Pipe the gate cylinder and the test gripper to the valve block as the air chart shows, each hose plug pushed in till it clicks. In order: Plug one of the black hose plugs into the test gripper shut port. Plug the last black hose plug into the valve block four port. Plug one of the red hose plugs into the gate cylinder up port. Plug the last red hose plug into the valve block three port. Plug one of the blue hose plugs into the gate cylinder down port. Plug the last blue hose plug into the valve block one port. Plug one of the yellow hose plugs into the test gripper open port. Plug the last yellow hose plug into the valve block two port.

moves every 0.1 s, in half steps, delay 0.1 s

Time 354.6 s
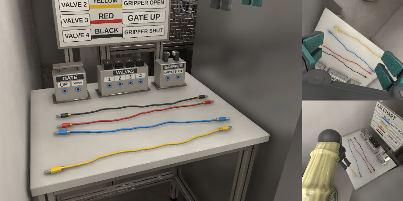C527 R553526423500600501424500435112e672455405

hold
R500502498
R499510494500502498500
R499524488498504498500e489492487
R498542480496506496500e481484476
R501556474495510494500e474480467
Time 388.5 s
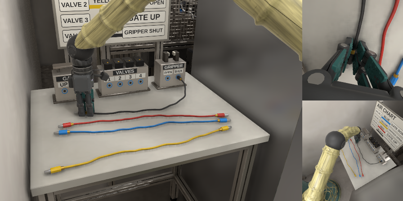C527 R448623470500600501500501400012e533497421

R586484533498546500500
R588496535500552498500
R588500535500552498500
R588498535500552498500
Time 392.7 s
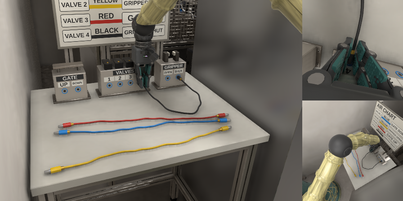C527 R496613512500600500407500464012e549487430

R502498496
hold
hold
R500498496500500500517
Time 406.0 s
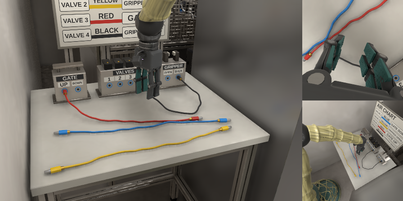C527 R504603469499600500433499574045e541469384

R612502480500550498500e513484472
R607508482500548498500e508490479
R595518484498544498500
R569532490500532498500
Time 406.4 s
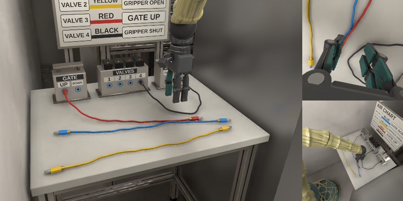C527 R529604465499600501465499594045e546464379

R542542495500518498500
R518530498
R504510498500502498500
R500498498
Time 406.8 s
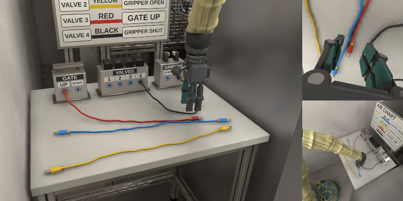C527 R539611464499600500480500598045e546464382

hold
R500506500500500500479
R500528500500496500500
R502550498500494500500
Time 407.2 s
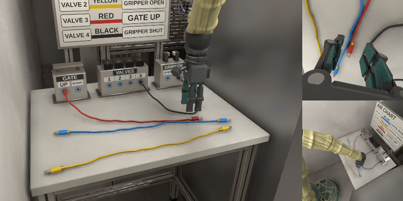C527 R539611463500600500481500598045e545465382

R502554498500494500500
R500542502500496500497
R494522517
R489506529
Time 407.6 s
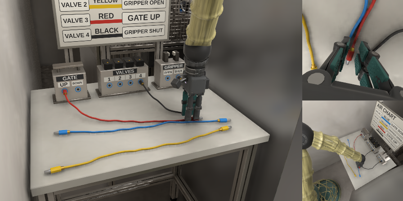C527 R539621464500600500477500597021e544468391

R492502521
R498508504
R500514498
R500520498502500500478
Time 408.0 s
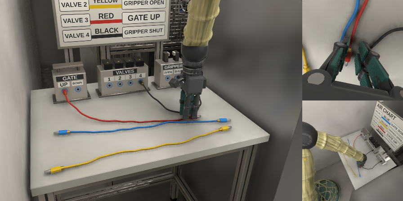C527 R538622467500600500477501597022e543470393

R500520502
R498516504
R500504502500500502500
R500504500
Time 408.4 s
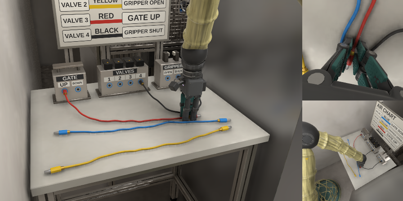C527 R538624467501600500477500597013e542471394

hold
hold
R500472500500490500500
R498442500500480502500
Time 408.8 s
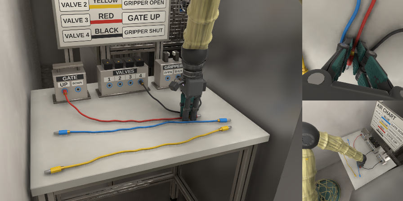C527 R538624467500600500477500597013e542471395

R490426503500466502500
R479430506500452500500
R460448516500446498500
R446464524500446498500
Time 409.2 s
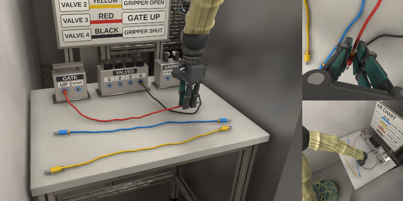C527 R536610468499600500453500588013e550463389

R439480527500446500500
R437490527500446502500
R435496529500446502500
R433496529500446502500
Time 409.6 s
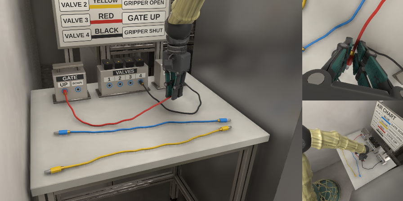C527 R523605473501600500422500562013e551463393

R433498529500446502500
R433498527500446502500
R435498529500448500500e494522537
R435500531500446500500e492524539
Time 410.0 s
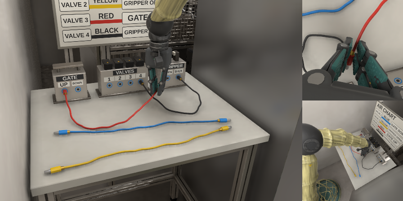C527 R508605480500600500403500525013e552466402

R437508535500446502500
R446516540500448502500
R459530547500450502500
R467536552500454502500
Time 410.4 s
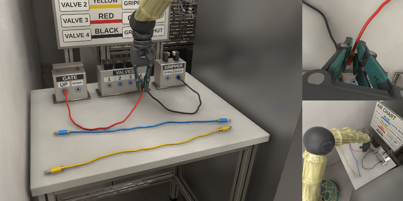C527 R495606488501600500401501485013e550473413

R478530553500472502500
R483518548
R491506527
R497500506
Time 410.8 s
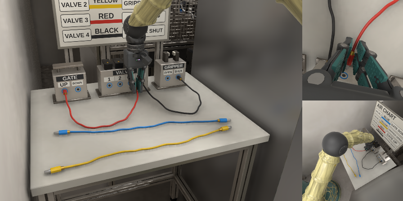C527 R489613499500600499407500463013e549482425

hold
hold
R500500500
hold
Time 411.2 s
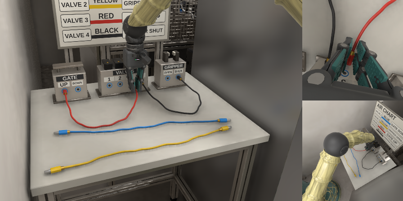C527 R489613500500600500407500464013e549482425

R497500506
R496502515
R496504517
R496502515
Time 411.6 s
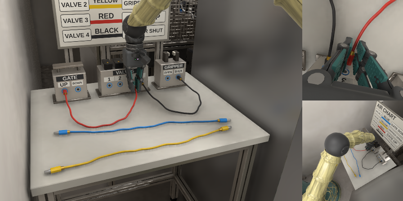C527 R488613502500600500407500464013e549484427

R495500511
R495502511
R493502511
R494502515
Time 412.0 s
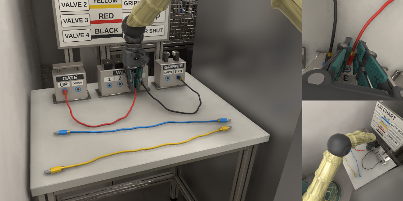C527 R487614504500600500407500464013e548486428

hold
hold
hold
R497502508502500500500
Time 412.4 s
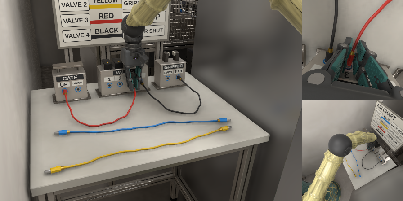C527 R486614506500600500407500464013e548487429

R494502517
R492502521502500502500
R490502523
hold
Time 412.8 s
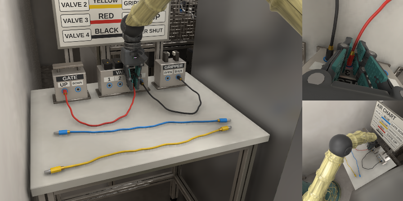C527 R486614508500600500407500464013e547488430

hold
R497502506502500502500
R500500498
R500500496
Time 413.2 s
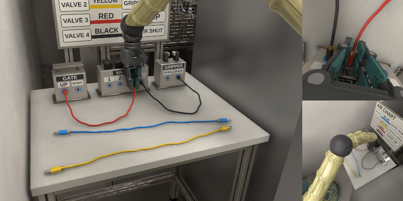C527 R486614508500600500407500464013e547488431

R500500496500500500500
hold
hold
R500500496500500500517
R500500498
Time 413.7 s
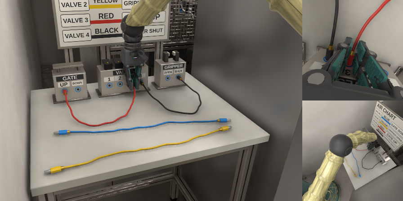C527 R486614508500600500407500464013e548488430

hold
hold
hold
hold
R498472484500496500500
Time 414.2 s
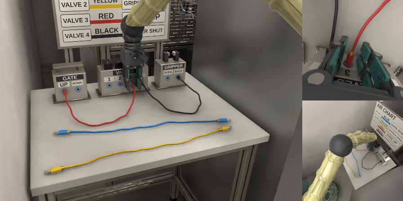C527 R486614507500600500407500464030e548488430

R495446468500490500516
R475440440500472500500
R453456415500452498500
R436480406500444498500
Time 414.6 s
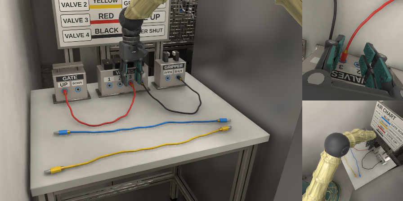C527 R484605501499600500411500454047e550481425

R431496403500442500500
R431500403500442500500
R431498401498442500500
R429500401498442500500
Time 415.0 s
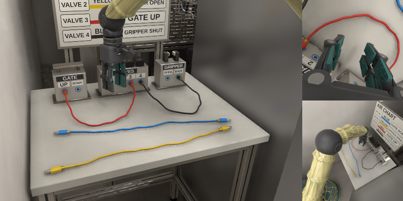C527 R469603480500600501439501421046e547478417

R429500403498442500500
R429500403498442500500
R429500403500444502500
R434508407500446502500
